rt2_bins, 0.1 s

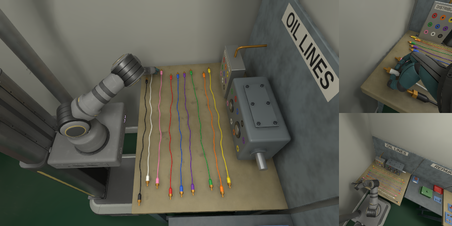R 287 443 3, 0 54 -84, 100 0 0, 9, tips 14 24 90, 14 55 92, 5 37 62. Base. Camera 430 -354 810, -5 54 -84, 100 -1 -7

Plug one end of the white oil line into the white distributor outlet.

0 128 128 127 128 128 128 226 128 128 128 128 128 128 128 128 128 128 128 128
